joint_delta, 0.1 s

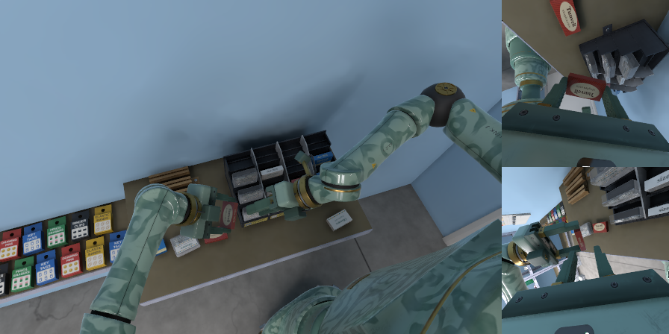R joints 80 18 -95 117 -158 64 115, 389 108 192, 36 63 -69, -18 -68 -71, 32. L joints 67 53 -75 98 132 -80 101, 430 167 150, -14 -62 -78, 71 -60 35, 63. Torso joints 446. Base. Camera 183 276 869, 40 -28 -87, -53 -85 3

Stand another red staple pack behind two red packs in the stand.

R499500500499500499501500 L505507484530531545638497 B500500500
